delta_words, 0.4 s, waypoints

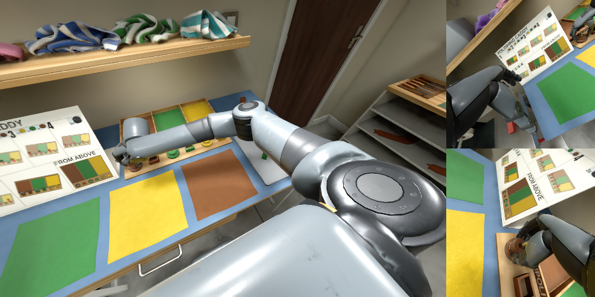R -377 527 337, -1 100 -1, -98 0 21, 34, tips 17 23 123, 26 74 125, 6 74 124, -14 43 56. L -628 286 -79, 0 100 1, 43 1 -90, 96, tips 17 13 122, 29 -106 123, 6 -107 125, -18 -107 121. Base. Head -26 52. Camera 1391, 0 78 62, 100 0 0

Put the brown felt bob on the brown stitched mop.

R near 1 open 5t500496500i500502500m500503500r500500500 L right 0 B500500500 E501500
